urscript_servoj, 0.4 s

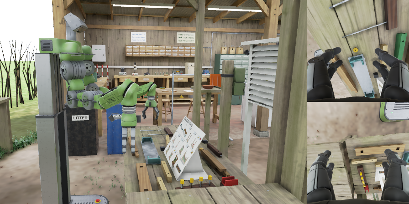R joints 49 15 68 30 120 148 -19, 416 -584 976, 0 0 -100, 0 100 0, 126, tips 18 -74 147, 18 74 147, -18 74 147, -18 -74 147. L joints 14 12 49 47 128 137 -81, 567 320 879, -1 0 -100, 97 -25 -1, 82, tips 18 49 147, 18 -49 146, -18 -49 146, -18 49 146. Torso joints 705. Base. Camera 451 -1651 1364, 7 98 -18, 100 -7 1
servoj([0.8590, 0.2632, 1.1876, 0.5149, 2.0943, 2.5814, -0.3364]) # right
rq_move(0) # right
set_thumb([0.018, -0.074, 0.147]) # right
set_index([0.018, 0.074, 0.147]) # right
set_middle([-0.018, 0.074, 0.147]) # right
set_ring([-0.018, -0.074, 0.147]) # right
servoj([0.2492, 0.2106, 0.8466, 0.8129, 2.2360, 2.3949, -1.4107]) # left
rq_move(89) # left
set_thumb([0.018, 0.049, 0.147]) # left
set_index([0.018, -0.049, 0.146]) # left
set_middle([-0.018, -0.049, 0.146]) # left
set_ring([-0.018, 0.049, 0.146]) # left
set_torso([0.705])
set_base([0.000, 0.000, 0.0000])

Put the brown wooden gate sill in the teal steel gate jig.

servoj([0.3171, 0.4956, 0.5589, 0.7229, 2.3518, 2.2161, -1.0566]) # left
rq_move(90) # left
set_thumb([0.018, 0.049, 0.146]) # left
set_index([0.018, -0.050, 0.147]) # left
set_middle([-0.018, -0.050, 0.147]) # left
set_ring([-0.018, 0.050, 0.147]) # left
